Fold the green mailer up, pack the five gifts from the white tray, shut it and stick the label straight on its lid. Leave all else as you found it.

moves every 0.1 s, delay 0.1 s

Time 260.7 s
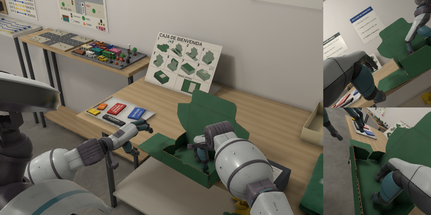C532 R542725498501600500486500599047t521524654i530592655m506592654e571669362 L482716524548570553454572448087t521495653i530389655m506389655e336738460

L514518522e513509493
L515499522e516500510
L509482515500499499500e511494517
Ri500501500 L504469508498498497500e509494517
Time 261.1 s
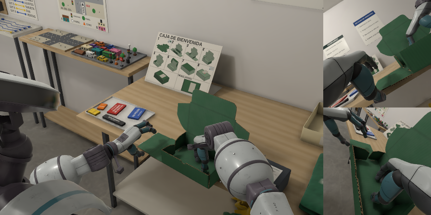C532 R542725498501600500486500599047t522524654i530592655m506592654e571669361 L486719532551564557457576452087t521496653i530389655m506389655e341739461

L504464503496496495500e517499512
Rt501504499 L509462500494494494500e527503508
L515464496493493495500
L520468492493494497500
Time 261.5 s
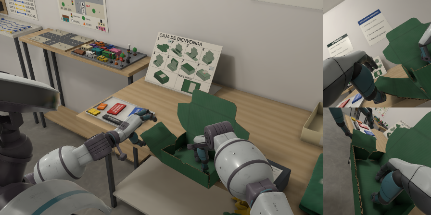C532 R542725498501600500486500599047t521524653i530592655m506592654e571669361 L488704532553564556466576445089t521497653i530389655m506389655e351739465

L524473488493495498500
L524482485495496496500i500503500m500503500e542508496
L520495482497496492500t501496501i500501500m500501500e530514479
L516510483499499492500t501489500i500505500m500503499e513515474
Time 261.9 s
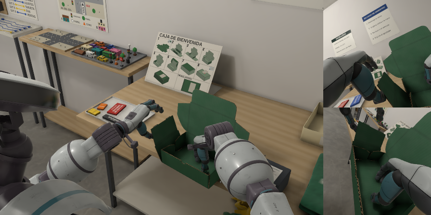C532 R542725498500600500486500599048t521524653i530592654m506592654e571669361 L498694525553565554476573436085t521495653i530390655m506390655e368743462

L515522486500505497500t501481500i500510500m500506499
Ri500500501 L513528490502509500500t501482499i500511500m500506499
Rt501504500 L507528493504510499500t502477497i500517499m500511499
L503524494505511497500t502485498i500514499m500511500
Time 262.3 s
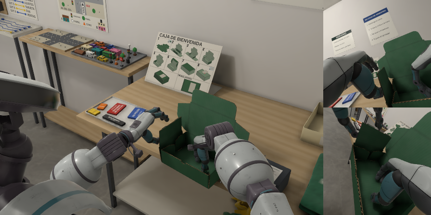C532 R542725498500600500486500599048t521524653i530591655m506592654e571669361 L502701520559563551473575439058t521476653i529400655m506396654e363745457

Rt501505500 L500520495506512495500t501490499i500511499m500511500
Ri500501500 L501513497504516496500t501498500i500504499m500506500e464486516
L504508499501520500500t500507501i500497500m500501500e459467543
L505503502500523503500t499515502i500492501m500496501
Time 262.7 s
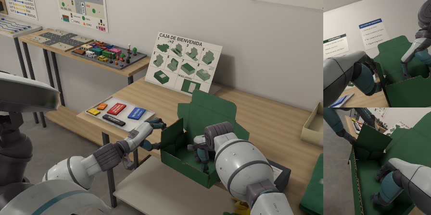C532 R542725497500600501486500599047t521524653i530592655m506592654e571669361 L504707517573557539464580452036t522465651i529412653m506407653e349739464

L505502503499524505500t499517502i500491501m500495501
L505502502498523507500i501492501
L505501502499520509500i501494500e481433561
L506502502499518511500i501496500e490435553
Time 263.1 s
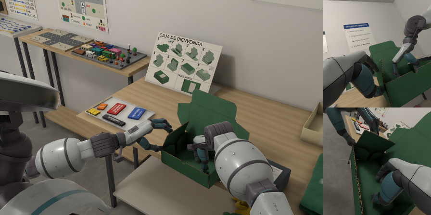C532 R542725498501600500486500599047t521524653i530592655m506592654e571669361 L505708516576562519446576464058t521481653i529403655m506403654e338715489

Rt502505500i500501500 L507502501499516511500i501497500e497438547
L506502501500513511500e501439541
L506503500500511512500e505441537
L506503500500511513500e510442534
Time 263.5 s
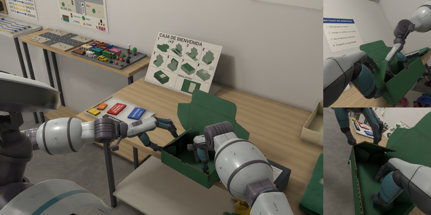C532 R542725498501600500486500599047t521524653i530592654m506592654e571669361 L507708515568573505430568477061t521482653i529399654m506402654e338692505

L507504500501510514500i501501501e514445530
L507504501502510515500m500499500e519451525
L508504499503512517500i501503500e523461520
L508505496504514518500t500501500i501502500e527468517
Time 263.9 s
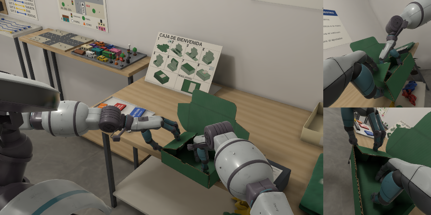C532 R542725498501600500486500599047t521524653i530592654m506592654e571669361 L508710515553584499416553490061t521482653i530399655m506402654e345674515

L508505494505517517500m500499500e530471515
Ri501500500 L507505495505517515500
Ri501500501 L505504497503511509500i499500500
hold
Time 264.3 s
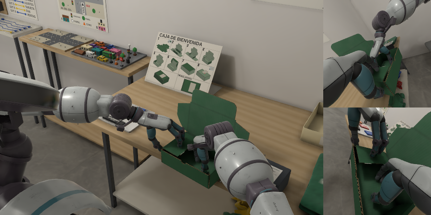C532 R542725497501600500486500599047t521524653i530592654m506592654e571669361 L510711512534594497407534514062t521483653i531401655m505400654e355665519

L501504501
Lm501501501
L503505502500500503500t500499500i500502500m501502501
L506507505500503508500t500498500m500500501
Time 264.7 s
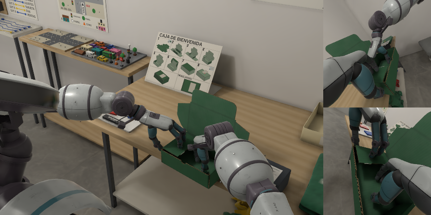C532 R542725498501600500486500599047t521524653i530592655m506592654e571669361 L510710512533594497407533515062t521483653i530401655m506400654e356664520

L509510507501507513500t501493499i500505499m500502500
L510513508501508515500t501484498i500510499m500504500
L508515508501507514500t501484498i500510499m500505500
L505515508502508513500t501483497i500511498m500507500
